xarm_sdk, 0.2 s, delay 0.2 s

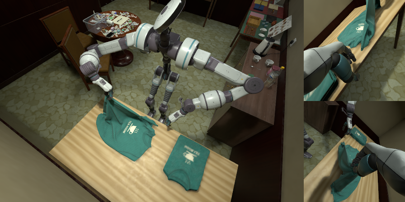R 562 -222 1103, 10 -1 -99, 1 100 -1, 0, tips 15 58 150, 30 71 156, 5 76 157. L 389 300 872, -5 1 -100, -88 48 5, 50, tips 21 -23 153, 30 -93 154, 6 -93 154. Base. Camera 985 370 2012, -51 -24 -83, -49 87 5
right.set_servo_cartesian([561.5, -221.6, 1102.5, -179.3, 5.9, 179.3])
right.set_gripper_position(0)
right.move_thumb(15.4, 57.7, 149.7)
right.move_index(29.9, 70.7, 155.6)
right.move_middle(5.3, 75.9, 157.3)
left.set_servo_cartesian([389.1, 300.4, 872.0, 177.2, -0.6, -118.6])
left.set_gripper_position(357)
left.move_thumb(21.3, -22.9, 153.0)
left.move_index(29.8, -93.3, 154.4)
left.move_middle(5.8, -93.3, 154.3)
base.move(0.0, 0.0, 0.0)

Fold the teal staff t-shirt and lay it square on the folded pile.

right.set_servo_cartesian([561.4, -221.8, 1103.0, -179.3, 6.0, 179.2])
right.move_thumb(25.9, 85.2, 135.5)
right.move_index(28.9, 41.3, 141.7)
right.move_middle(6.8, 55.2, 146.9)
left.set_servo_cartesian([421.6, 279.6, 883.5, 172.6, 0.3, -109.5])
left.set_gripper_position(354)
left.move_thumb(21.4, -23.6, 152.9)
left.move_index(29.8, -93.1, 154.2)
left.move_middle(5.8, -94.0, 154.4)
base.move(0.0, 0.1, 0.0)
